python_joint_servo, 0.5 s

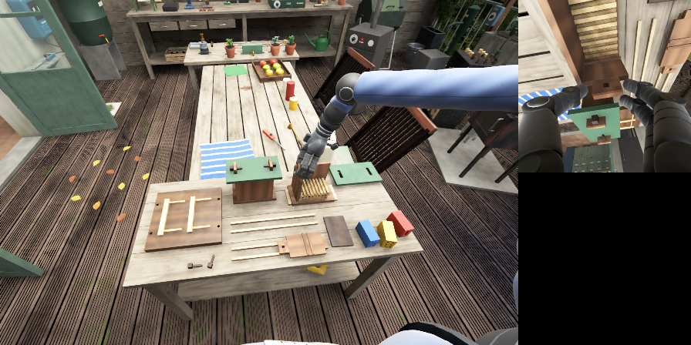R joints 93 50 -110 99 -58 14 -28, 763 -254 192, -3 36 -93, -98 19 11, 58, tips 0 -41 177, 15 41 178, -15 38 178. Torso joints 828. Base. Camera 137 -17 864, 67 -7 -73, -11 -99 0
arm.servo_j([1.630, 0.873, -1.922, 1.732, -1.006, 0.248, -0.481])
arm.gripper.move(0.058)
arm.move_thumb(0.000, -0.041, 0.177)
arm.move_index(0.015, 0.041, 0.178)
arm.move_middle(-0.015, 0.038, 0.178)
torso.move(0.828)
base.move(0.000, 0.000, 0.000)

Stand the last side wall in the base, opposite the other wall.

arm.servo_j([1.662, 0.884, -1.904, 1.763, -1.040, 0.247, -0.451])
arm.gripper.move(0.062)
arm.move_thumb(0.000, -0.043, 0.177)
arm.move_index(0.015, 0.040, 0.178)
arm.move_middle(-0.015, 0.042, 0.178)
